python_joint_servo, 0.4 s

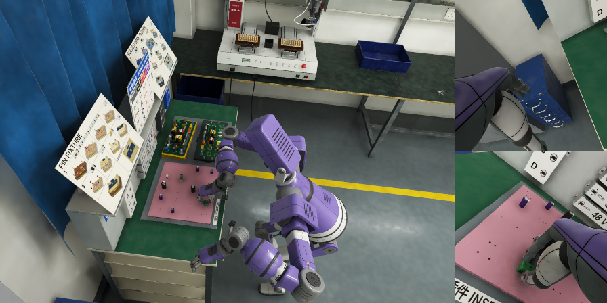R joints 117 27 -90 125 46 -97 97, 473 -10 37, 0 0 -100, 100 -4 0, 11, tips 15 33 125, 24 59 126, 6 59 126, -10 40 66. L joints 77 104 -23 129 -96 74 -131, 420 380 197, 0 0 -100, -97 -26 0, 96, tips 15 12 123, 21 -106 124, 4 -106 125, -13 -107 122. Torso joints 301. Base. Camera 373 950 1480, 1 -68 -73, -100 -7 6
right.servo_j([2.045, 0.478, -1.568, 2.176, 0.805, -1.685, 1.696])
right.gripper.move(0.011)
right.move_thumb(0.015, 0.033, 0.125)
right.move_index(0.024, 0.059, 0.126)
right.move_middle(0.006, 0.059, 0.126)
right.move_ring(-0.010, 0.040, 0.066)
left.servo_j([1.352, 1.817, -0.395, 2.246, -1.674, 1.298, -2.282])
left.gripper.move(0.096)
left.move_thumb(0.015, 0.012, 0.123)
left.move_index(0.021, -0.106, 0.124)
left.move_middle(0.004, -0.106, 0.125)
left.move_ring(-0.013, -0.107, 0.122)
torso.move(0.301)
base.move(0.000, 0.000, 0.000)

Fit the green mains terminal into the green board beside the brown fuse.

right.servo_j([2.053, 0.481, -1.557, 2.182, 0.819, -1.693, 1.692])
right.gripper.move(0.000)
right.move_thumb(0.016, 0.045, 0.121)
right.move_index(0.022, 0.050, 0.123)
right.move_middle(0.005, 0.055, 0.123)
right.move_ring(-0.010, 0.040, 0.062)
left.servo_j([1.353, 1.818, -0.396, 2.246, -1.674, 1.297, -2.282])
